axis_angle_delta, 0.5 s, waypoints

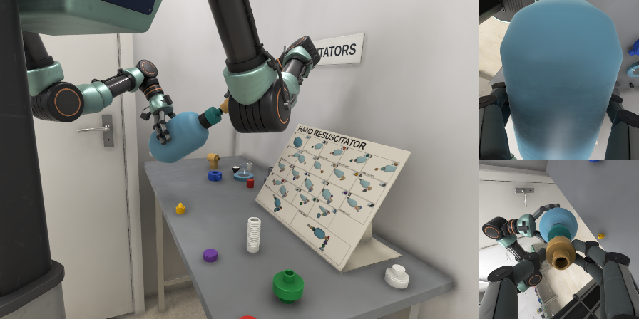R 493 -94 336, -8 81 -58, -2 -58 -81, 32, tips 0 -24 144, 12 26 146, -12 25 146. L 477 95 213, -2 -57 -82, 100 7 -7, 117, tips 0 67 146, 12 -67 147, -12 -67 147. Base. Camera -306 -484 396, 88 40 -25, 42 -91 4

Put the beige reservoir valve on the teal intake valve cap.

right position: 0.1 0.2 -0.2; rotation: -0.25 -0.83 -0.50 0.2; gripper: 1.7; thumb: 0.0 3.3 -1.6; index: 0.0 -2.9 -1.2; middle: 0.0 -2.8 -1.1
left position: -0.1 0.0 0.1; rotation: -0.98 -0.15 -0.09 0.2; gripper: 10.2; thumb: 0.0 -4.9 0.0; index: 0.0 4.2 0.2; middle: 0.0 4.2 0.2
base: 0.0 0.0 0.0
